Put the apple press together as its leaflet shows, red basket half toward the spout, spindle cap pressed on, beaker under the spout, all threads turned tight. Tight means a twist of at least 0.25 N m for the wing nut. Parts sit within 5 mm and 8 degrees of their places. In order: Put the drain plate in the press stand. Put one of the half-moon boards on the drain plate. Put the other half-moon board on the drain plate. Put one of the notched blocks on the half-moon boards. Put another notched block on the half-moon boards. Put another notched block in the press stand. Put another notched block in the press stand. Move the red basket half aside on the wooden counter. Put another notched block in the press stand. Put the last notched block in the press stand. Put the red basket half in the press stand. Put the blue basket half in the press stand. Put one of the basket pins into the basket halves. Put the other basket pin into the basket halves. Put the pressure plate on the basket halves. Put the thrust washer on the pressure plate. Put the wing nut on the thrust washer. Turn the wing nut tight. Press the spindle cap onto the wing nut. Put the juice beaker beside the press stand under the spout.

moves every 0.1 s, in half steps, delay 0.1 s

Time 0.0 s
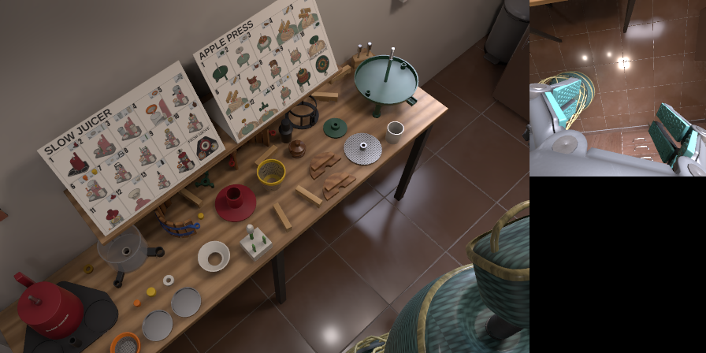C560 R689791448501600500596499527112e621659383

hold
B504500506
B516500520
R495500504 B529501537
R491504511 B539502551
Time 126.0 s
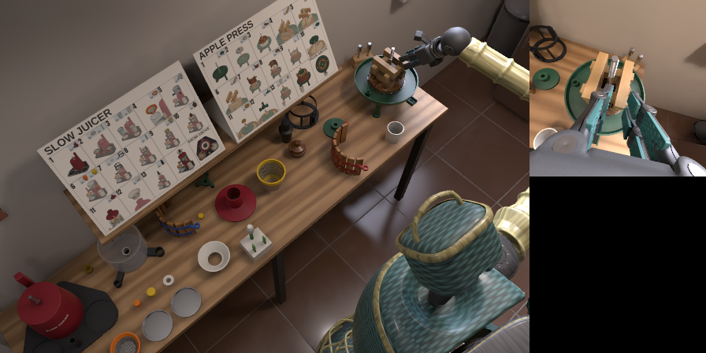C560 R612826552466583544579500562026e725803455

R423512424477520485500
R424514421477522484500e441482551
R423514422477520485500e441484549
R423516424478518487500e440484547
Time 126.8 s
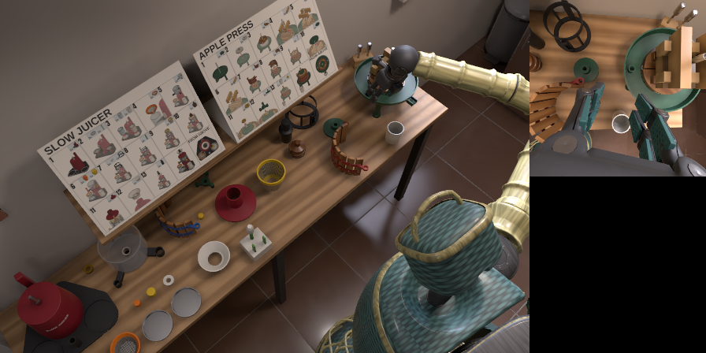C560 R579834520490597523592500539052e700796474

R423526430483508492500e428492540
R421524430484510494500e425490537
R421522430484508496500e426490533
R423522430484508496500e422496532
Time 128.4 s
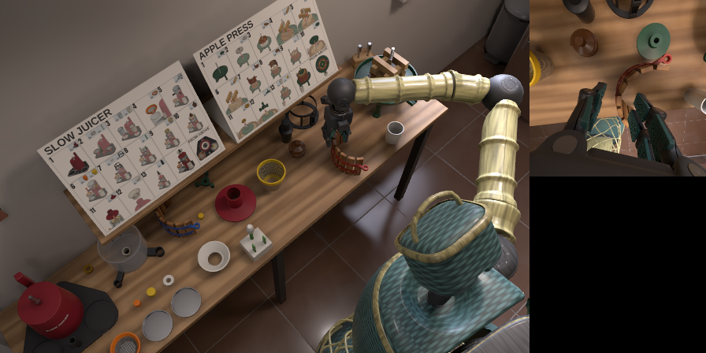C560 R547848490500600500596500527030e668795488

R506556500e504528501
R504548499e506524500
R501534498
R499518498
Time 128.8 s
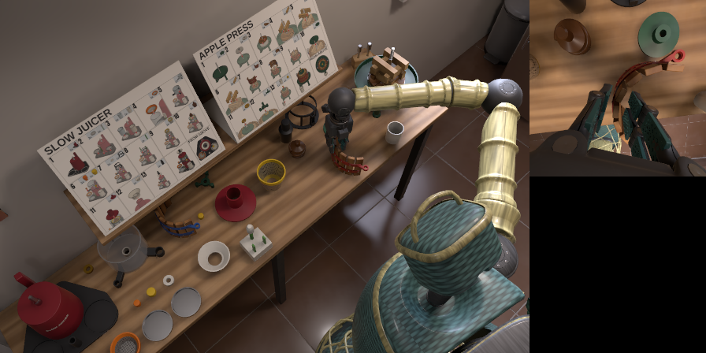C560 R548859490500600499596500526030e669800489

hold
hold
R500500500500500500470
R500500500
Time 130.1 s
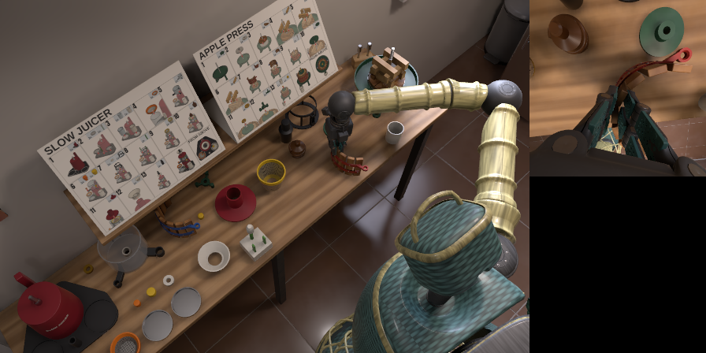C560 R548860490500600500596500526013e669801489

hold
hold
R506476500500496500500
R518454503502490499500
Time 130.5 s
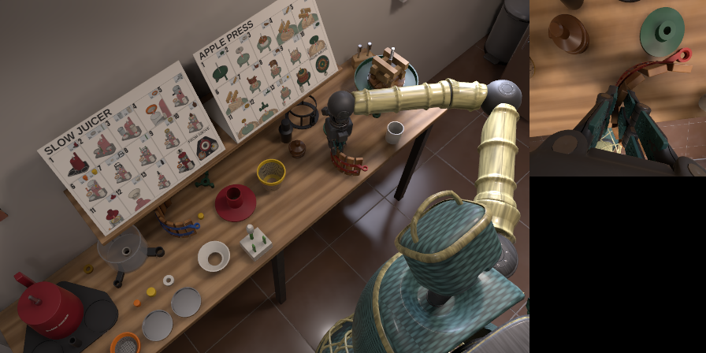C560 R548859490500600499596500527013e670800488

R545442514502474499500e541482485
R573444524499456498500e566490476
R589446530500448500500e580492468
R591448529500446500500e580496466
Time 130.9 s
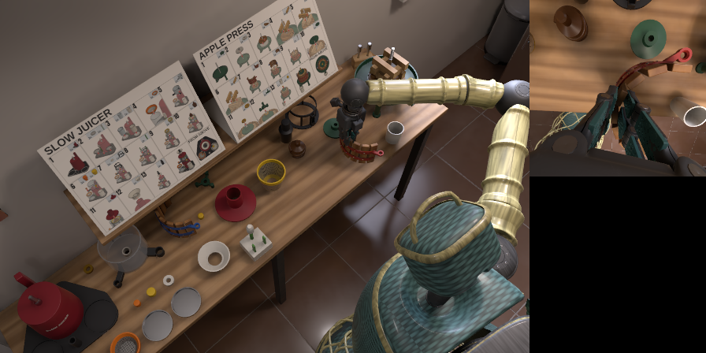C560 R562847495500600500584500554013e683797483

R589448530501446498500e573496465
R588448532501444498500e569496464
R584452535501444498500e565502466
R581460538500446500500
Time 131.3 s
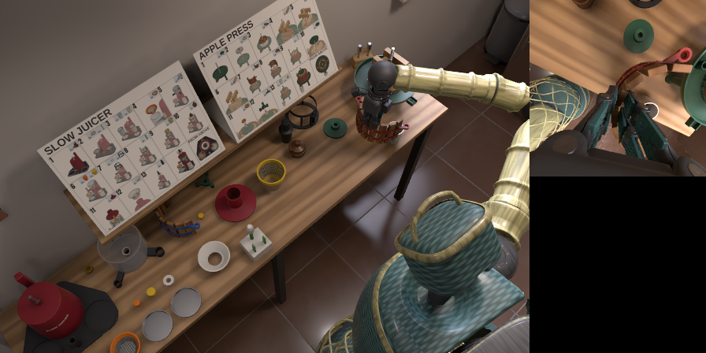C560 R584835503500600500550500586013e699797475

R574466544500446500500
R569470547501446498500
R562474551501446498500
R557478557502446499500e524506483
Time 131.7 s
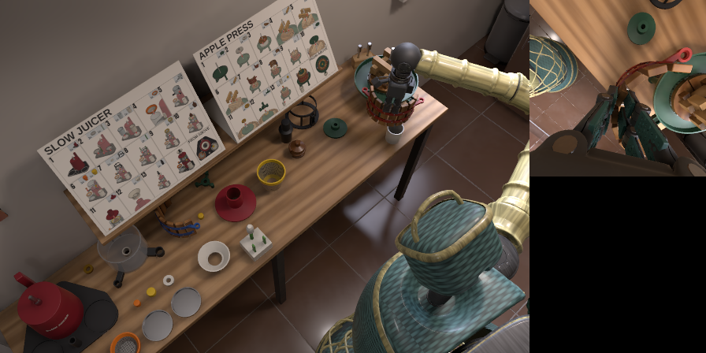C560 R597830512500600500516500599013e708797469

R552482560502444499500e516510489
R550486563502444499500
R549488563502446499500
R549488563504446499500
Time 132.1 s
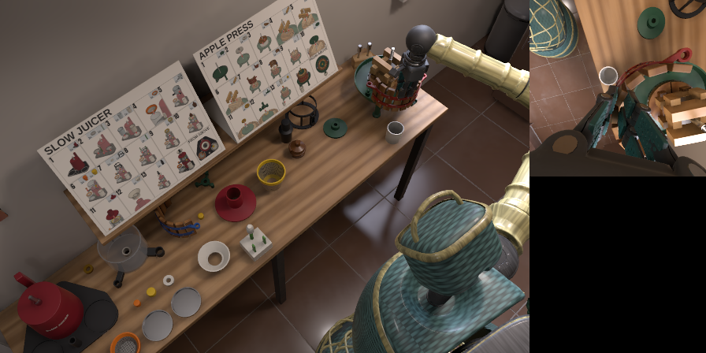C560 R610827528500600499469500595013e711798467

R547486564504446499500
R544488563502448499500
R528496557502458499500
R508504552502472499500e483504513
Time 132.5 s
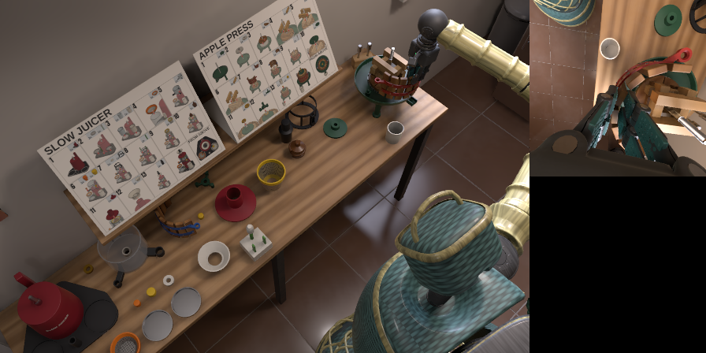C560 R618826541500600499438500579013e711797467

R488512541504486499500e474506520
R477518531
R479522520
R483522513
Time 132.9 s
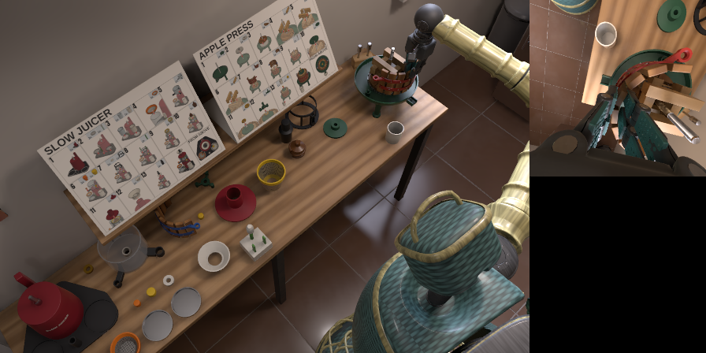C560 R615831548500600500435500576013e706798471

R491514507
hold
hold
hold
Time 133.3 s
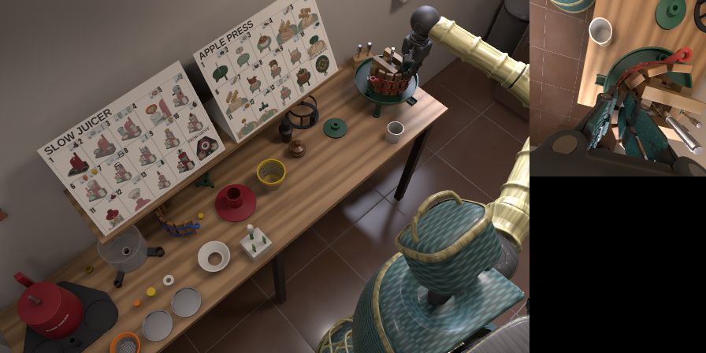C560 R614832549500600501436499576013e705798471

R498496499
hold
hold
R498496499
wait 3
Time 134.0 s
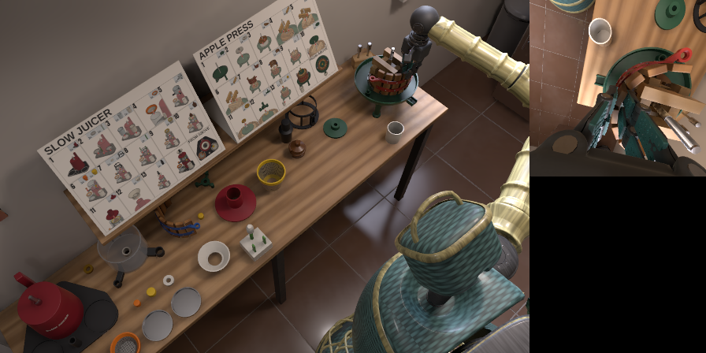C560 R614832549500600501436499577013e705798471

R498498499
R496502501500498500500
R496506501
R496508501
R498506499
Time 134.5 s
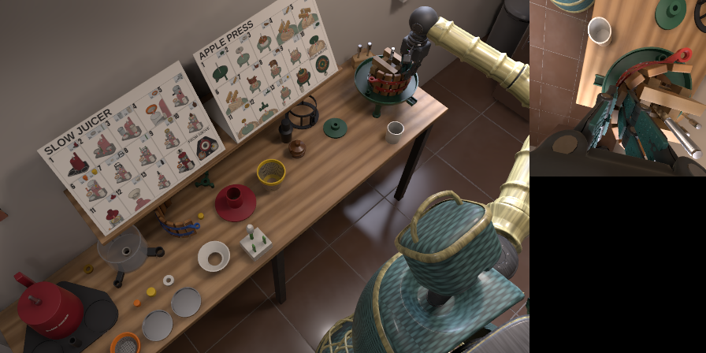C560 R613834549500600500435500576013e704799472

R498506499
R496508501
R496508501
R496508501
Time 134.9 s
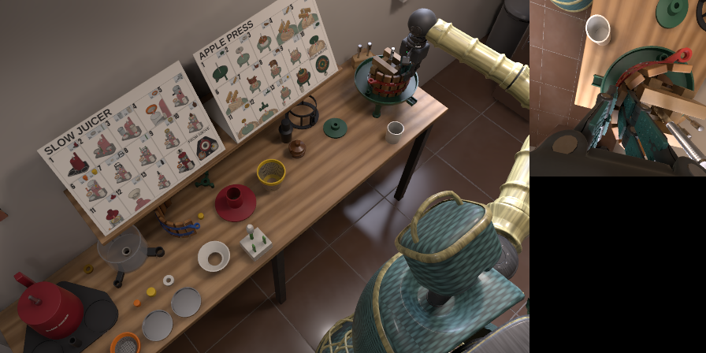C560 R613836550500600500435500576013e704799472

R498506499
R499504498
hold
hold
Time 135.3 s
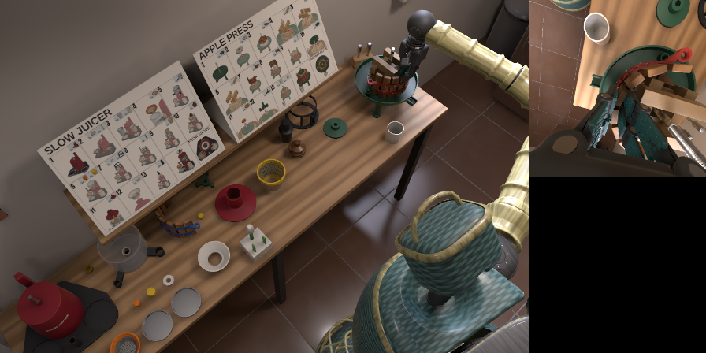C560 R613837550500600501435499576013e704799472

R498502499500500500510
R498502499500500500504
hold
hold
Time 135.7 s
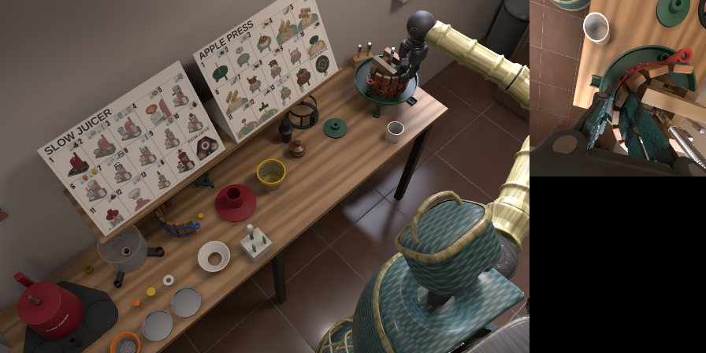C560 R613838550500600501435500576018e704799472

R499486498
R499466498
R495450497e493492504
R490442492500502500500e488490508
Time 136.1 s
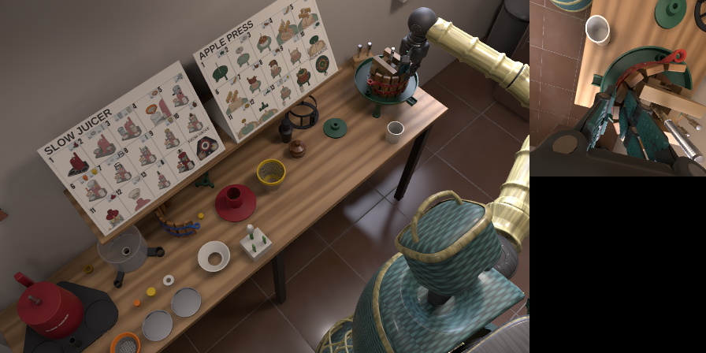C560 R613831550500600501435499576018e704798472

R469456477498508501500e486488508
R440480456497514503500e480492512
R418496442497518505500e475496515
R410500438495522505500e473496516
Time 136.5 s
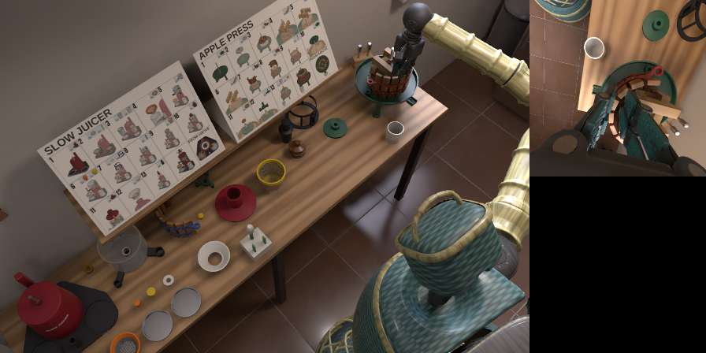C560 R601826541498600500443499582018e700796475

R412502435495520505534e471496516
R412504435494518508500e471500516
R412506435494514510500e471502516
R412510437493510512500e471504516
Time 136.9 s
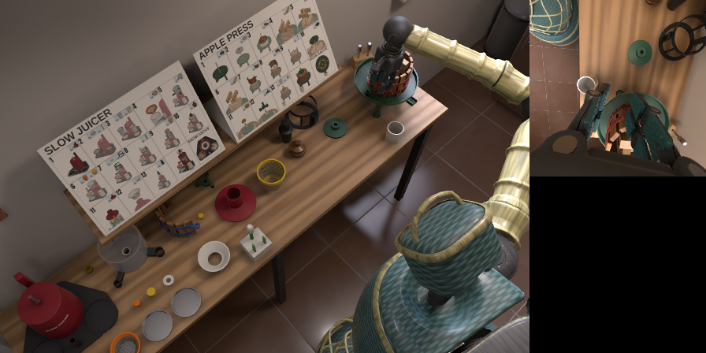C560 R582827528493600497454499589052e693796478

R412514435492508515500e475504513
R412514437492504517500e475508513
R412516435493502519500e475510513
R410516436491502519500e473510514
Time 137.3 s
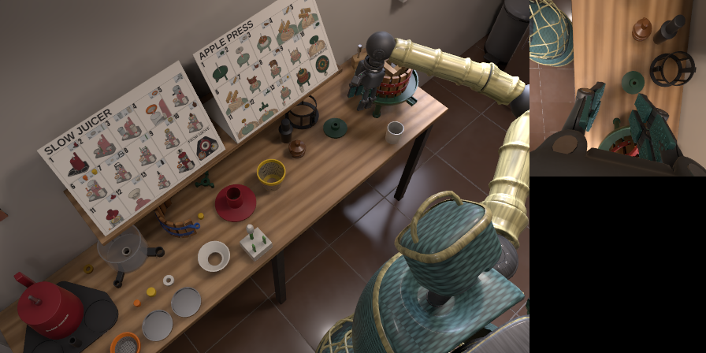C560 R563830514481598492458499591052e687797481

R412518437491500519500e471516514
R412518437491500519500e467518515
R412518437491500519500e463518516
R412518435491500519500e463522516
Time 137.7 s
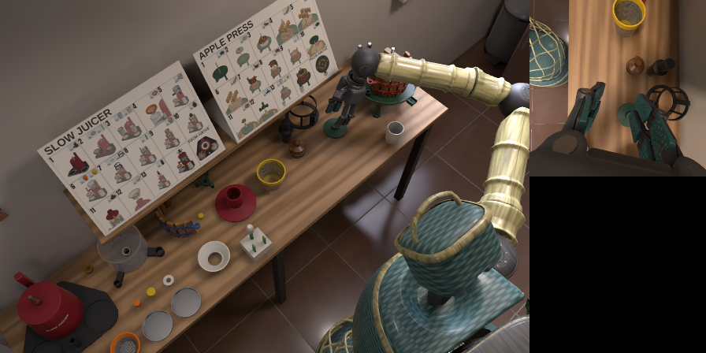C560 R544834500469594486458500591052e679800485

R412518437493500519500e459518515
R412520437493500519500e459522515
R412518437491500519500e459526515
R412518437491500519500e454524515
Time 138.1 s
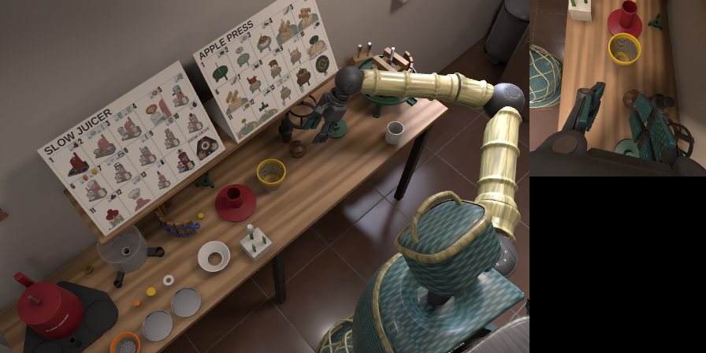C560 R525838486457588480458500591052e669804489

R412520435493500519500
R412518437493500521500e448528514
R412516437491500521500
R414520436491500519500
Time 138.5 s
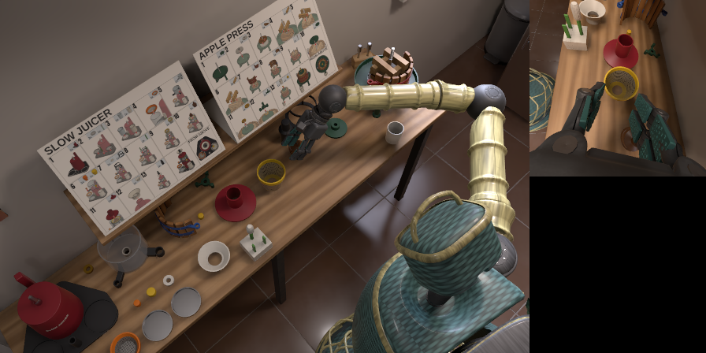C560 R506842472446580475458500591052e657809492

R412518437493500519500e442538510
R412518437493500519500e440542508
R413520439493502519500e435538505
R413518439493502519500e435536503
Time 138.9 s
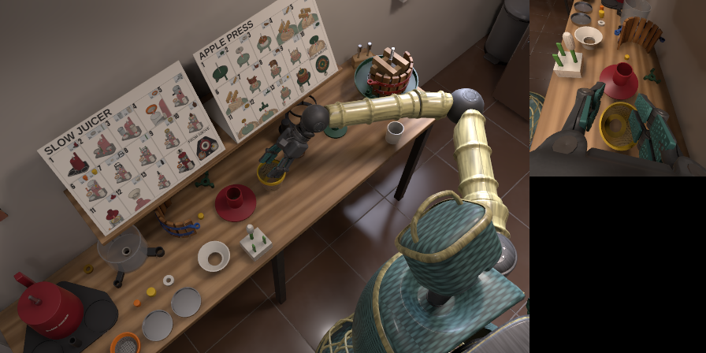C560 R484847457435570471459500591052e643817494

R411516439493500519500e428532501
R409516442494500516500e423532498
R406514445494500514500e418530496
R405514447495500514500e415528492
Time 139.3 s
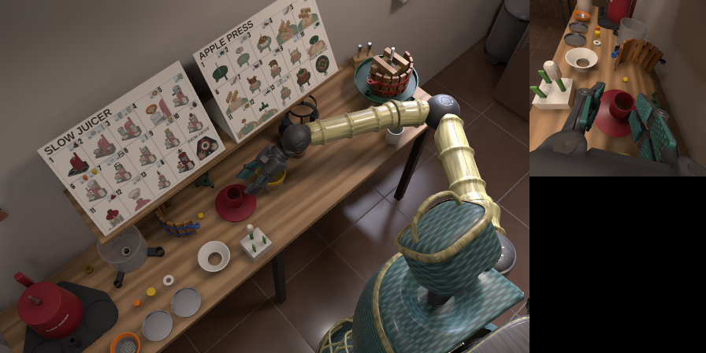C560 R467850445428562467458500591052e625823494

R404514452497502511500e408522488
R401508457498502509500e405516485
R402506460498500507500e403512481
R408508465e411512479
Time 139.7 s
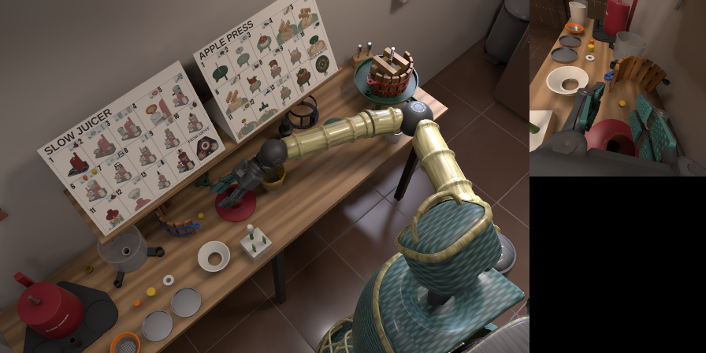C560 R446852435425556466458500591052e605827490

R422506474499502504500e426512479
R443502480e450508485
R468502488
R486502495501500502500
